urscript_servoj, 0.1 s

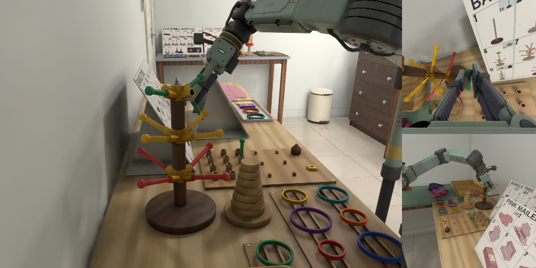R joints 1 112 85 105 108 94 -60, 645 -418 216, 64 -10 -76, -57 -72 -39, 14. Torso joints 613. Base. Camera 1105 224 399, -57 -75 -34, -80 60 0
servoj([0.0130, 1.9481, 1.4915, 1.8396, 1.8906, 1.6400, -1.0463])
rq_move(225)
set_torso([0.613])
set_base([0.000, 0.000, 0.0000])

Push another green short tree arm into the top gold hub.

servoj([0.0735, 1.9892, 1.5263, 1.5836, 1.8016, 1.6874, -0.7552])
rq_move(254)
